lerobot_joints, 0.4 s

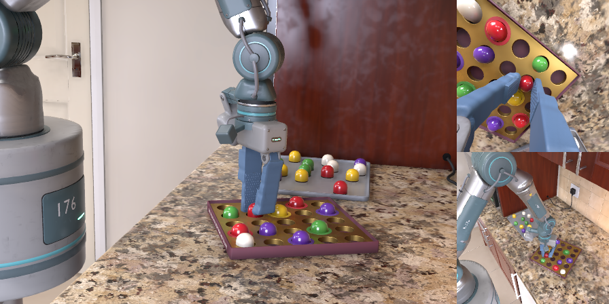R joints -4 36 119 0 25 -43, 493 29 27, -1 0 -100, -72 69 1, 24. Torso joints 285. Camera 727 -976 361, -26 94 -23, 96 27 2
{"j1.pos": -3.6, "j2.pos": 36.1, "j3.pos": 119.3, "j4.pos": 0.0, "j5.pos": 25.1, "j6.pos": -42.5, "grip.pos": 27, "t1.pos": 284.6}

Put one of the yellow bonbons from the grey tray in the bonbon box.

{"j1.pos": -3.5, "j2.pos": 35.4, "j3.pos": 119.4, "j4.pos": 0.1, "j5.pos": 25.6, "j6.pos": -42.6, "grip.pos": 32, "t1.pos": 284.6}
